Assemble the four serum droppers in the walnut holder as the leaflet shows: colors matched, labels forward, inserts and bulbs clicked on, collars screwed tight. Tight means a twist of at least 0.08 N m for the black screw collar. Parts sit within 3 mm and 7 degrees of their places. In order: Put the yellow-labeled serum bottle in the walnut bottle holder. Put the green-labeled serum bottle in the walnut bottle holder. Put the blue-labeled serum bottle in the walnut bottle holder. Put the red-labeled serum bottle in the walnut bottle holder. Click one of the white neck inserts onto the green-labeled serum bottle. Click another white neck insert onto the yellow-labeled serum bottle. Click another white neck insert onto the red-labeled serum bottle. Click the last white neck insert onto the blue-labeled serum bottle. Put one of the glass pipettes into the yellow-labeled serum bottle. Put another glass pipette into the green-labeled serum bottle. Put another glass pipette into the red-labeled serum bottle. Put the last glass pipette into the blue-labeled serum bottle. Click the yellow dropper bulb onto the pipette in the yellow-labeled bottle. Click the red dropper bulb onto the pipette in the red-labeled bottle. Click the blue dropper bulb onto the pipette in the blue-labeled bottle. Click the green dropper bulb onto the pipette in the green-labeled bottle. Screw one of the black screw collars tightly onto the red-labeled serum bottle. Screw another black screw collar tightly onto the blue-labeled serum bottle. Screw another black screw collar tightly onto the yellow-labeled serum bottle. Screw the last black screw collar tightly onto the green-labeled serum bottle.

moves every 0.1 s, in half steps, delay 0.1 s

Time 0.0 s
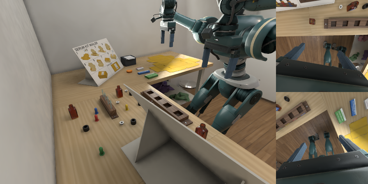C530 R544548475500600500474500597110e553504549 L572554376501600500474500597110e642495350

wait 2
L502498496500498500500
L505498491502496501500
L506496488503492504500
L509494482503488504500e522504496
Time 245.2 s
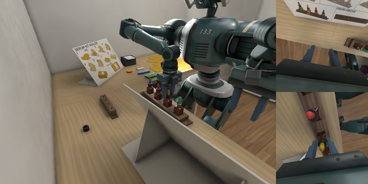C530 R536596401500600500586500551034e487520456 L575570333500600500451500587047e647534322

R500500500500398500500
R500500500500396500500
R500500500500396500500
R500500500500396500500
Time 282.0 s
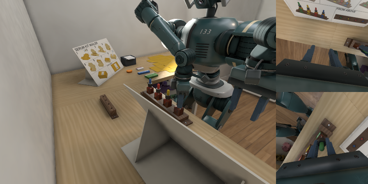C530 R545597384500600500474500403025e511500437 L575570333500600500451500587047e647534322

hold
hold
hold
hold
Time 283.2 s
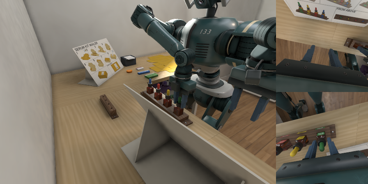C530 R545597384500600500558500419035e505506438 L575570333500600500451500587047e647534322

R500500500502396501500
R500500500501396503500
R500502500499396502500
R500502500500398500500
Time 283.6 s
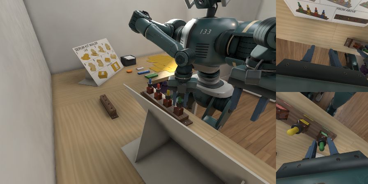C530 R545597384500600500599500484035e502512438 L575570333500600500451500587047e647534322

R500500500500398500500
R500500500500396500500
R499500502500396500500
R498500499500396500500
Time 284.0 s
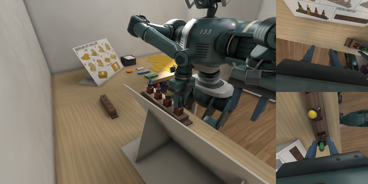C530 R545597384500600500582500557035e500516439 L575570333500600500451500587047e647534322

R500500500500396500500
R500500500501398503500e497508501
R500500500501396503500
R500500500500396500500
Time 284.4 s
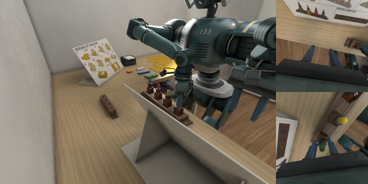C530 R545597384500600500528500596035e498520439 L575570333500600500451500587047e647534322

R500502500500396500500
R500500500500398500500
R500500500502398501500
R500500500502396501500
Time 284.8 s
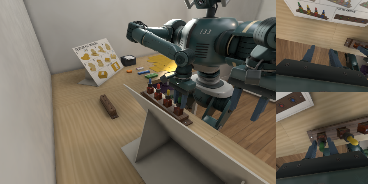C530 R545597384500600500444500583035e497523440 L575570333500600500451500587047e647534322

R500500500500396500500
R500500500500396500500
R499500502500396500500e500502500
R500500500500398500500
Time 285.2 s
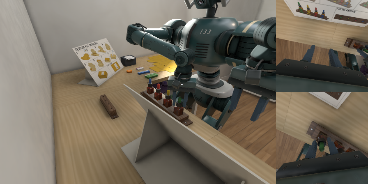C530 R545597384500600500402500519035e497525440 L575570333500600500451500587047e647534322

R500500500499406502500
R500500500499418502500
R500500500500450500500
hold
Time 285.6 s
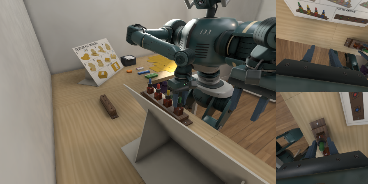C530 R545597384500600499410500456035e496526440 L575570333500600500451500587047e647534322

hold
R500500500500500500480
hold
hold
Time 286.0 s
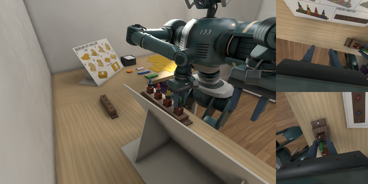C530 R545597384500600500411500454030e496526440 L575570333500600500451500587047e647534322

hold
hold
hold
R500500500500534500500
R500500500500568500500
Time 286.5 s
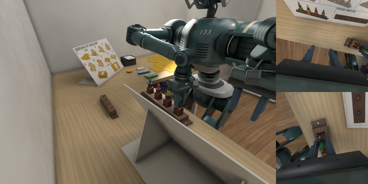C530 R545597384500600500410500456025e496526440 L575570333500600500451500587047e647534322

R500502500500588500500
R500502500500596500500
R500500500500600500500
R500500500500600500500e503486499
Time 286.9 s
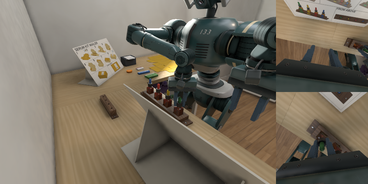C530 R545597384500600500402500521025e497525440 L575570333500600500451500587047e647534322

R498500499500600500500
R498502499498602499500
R498500499498602499500
R498500499498600499500
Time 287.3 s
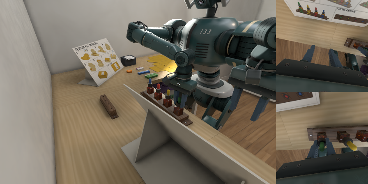C530 R545597384500600500444500583025e498523439 L575570333500600500451500587047e647534322

R500502500500600500500e506484499
R500502500500600500500
R500500500500600500500
R498500499500600500500
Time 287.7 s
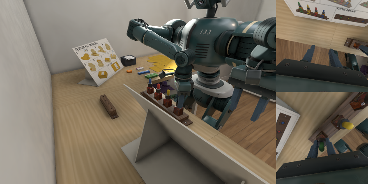C530 R545597384500600500506500600025e498520439 L575570333500600500451500587047e647534322

R499500497500602500500
R501502498497600501500
R501502498497594501500
R498502499498582499500
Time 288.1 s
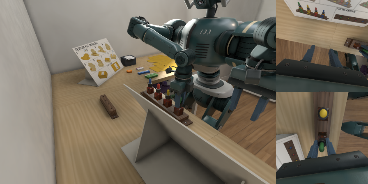C530 R545597384500600500577500563025e499518439 L575570333500600500451500587047e647534322

R498500499500550500500
hold
R498500499500506500500
hold
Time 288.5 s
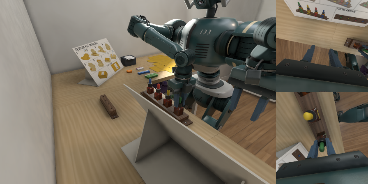C530 R545597384500600500592500539024e500517439 L575570333500600500451500587047e647534322

R498500499499504502513
hold
R502500501500502500500
R502500501
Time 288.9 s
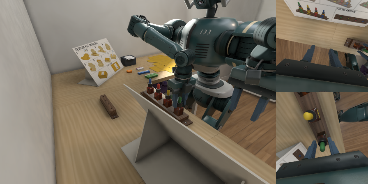C530 R545597384500600500593500537037e500516439 L575570332500600500451500587047e647534322

hold
hold
R500480500500500500512
R500456500
R500434500500498500500e503460514
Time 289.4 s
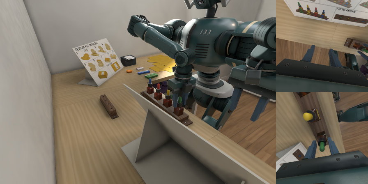C530 R545595384500600500593500537037e500516439 L575570332500600500451500587047e647534322

R501426503500494500500e501460517
R494428513500482500500e494466525
R486438527501472498500e483476534
R481448535500466500500
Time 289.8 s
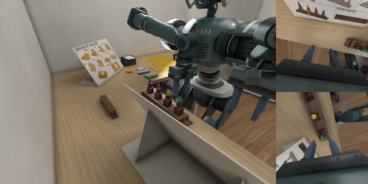C530 R545581385500600500590500543046e500508443 L575570332500600500451500587047e647534322

R478456540500464500500
R477462542502464501500
R474466545502466501500
R472470549500466500500
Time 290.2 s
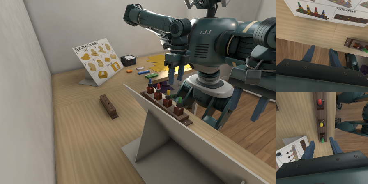C530 R540570393500600500576500565049e494504453 L575570333500600500451500587047e647534322

R471474550500468500500
R475484544502474501500
R483492532502482501500
R491498518
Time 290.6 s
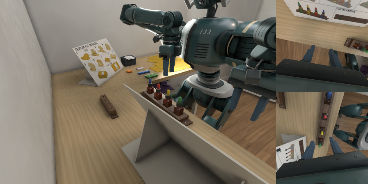C530 R534565404500600499559501581049e489504464 L575570333500600500451500587047e647534322

hold
hold
hold
R500500500500498500500
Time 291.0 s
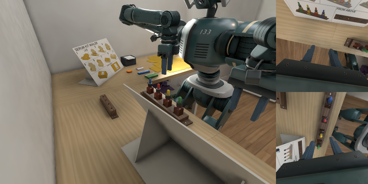C530 R533565406500600500556500583049e488504466 L575570333500600500451500587047e647534322

hold
hold
hold
hold
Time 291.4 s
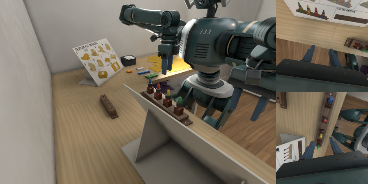C530 R533565406500600500555500583049e488504466 L575570333500600500451500587047e647534322

hold
hold
hold
hold
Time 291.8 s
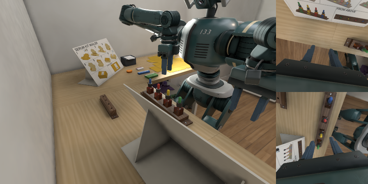C530 R533565406500600500555500583049e488504466 L575570333500600500451500587047e647534322

hold
hold
hold
hold
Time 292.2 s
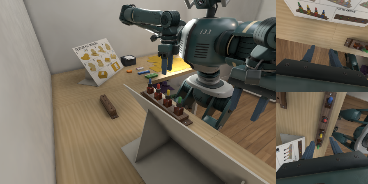C530 R533565406500600500555500583049e488504466 L575570333500600500451500587047e647534322

done
